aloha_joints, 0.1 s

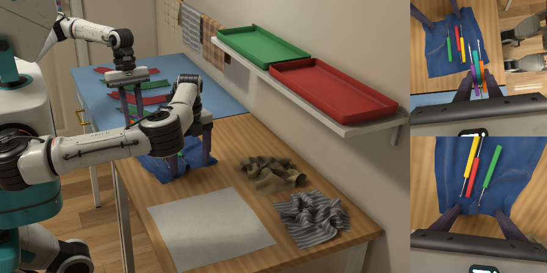R joints 99 18 -98 81 -80 86 -39, 507 -64 793, 0 0 -100, 98 18 0, 98. L joints 112 53 -99 116 -67 76 -28, 400 146 862, 1 -30 -95, -100 -3 0, 32. Torso joints 198. Base. Camera 96 -1138 1554, 34 80 -50, 92 -39 0
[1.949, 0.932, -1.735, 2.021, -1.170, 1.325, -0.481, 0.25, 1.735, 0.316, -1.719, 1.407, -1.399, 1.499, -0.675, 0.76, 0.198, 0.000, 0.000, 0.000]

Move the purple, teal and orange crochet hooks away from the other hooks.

[1.949, 0.931, -1.735, 2.020, -1.169, 1.326, -0.481, 0.20, 1.731, 0.321, -1.722, 1.421, -1.404, 1.490, -0.667, 0.81, 0.198, 0.000, 0.000, 0.000]
